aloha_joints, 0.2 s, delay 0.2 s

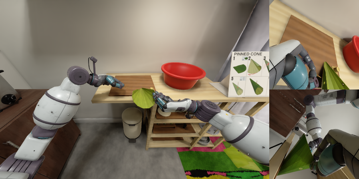R joints 58 62 -34 121 -19 31 -5, 670 -122 81, 80 59 14, -60 80 7, 0, tips 21 51 152, 25 65 154, 9 56 78. L joints 72 32 -18 115 68 -80 82, 739 68 87, -12 -90 -42, -91 -7 42, 0, tips 24 -50 132, 28 -67 135, 9 -56 79. Torso joints 277. Base. Head 0 36. Camera 266 0 402, 81 0 -58, 0 -100 0
[1.259, 0.564, -0.316, 2.006, 1.179, -1.393, 1.438, 0.00, 0.024, -0.050, 0.132, 0.028, -0.067, 0.135, 0.009, -0.056, 0.079, 1.020, 1.085, -0.585, 2.116, -0.334, 0.534, -0.082, 0.00, 0.021, 0.051, 0.152, 0.025, 0.065, 0.154, 0.009, 0.056, 0.078, 0.277, 0.000, 0.000, 0.000, 0.000, 0.620]

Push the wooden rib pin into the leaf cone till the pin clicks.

[1.197, 0.554, -0.287, 2.013, 1.195, -1.351, 1.453, 0.00, 0.025, -0.055, 0.130, 0.028, -0.062, 0.132, 0.009, -0.056, 0.079, 1.019, 1.084, -0.584, 2.116, -0.334, 0.534, -0.083, 0.00, 0.030, 0.075, 0.142, 0.030, 0.041, 0.143, 0.009, 0.056, 0.078, 0.277, 0.000, 0.000, 0.000, 0.000, 0.620]
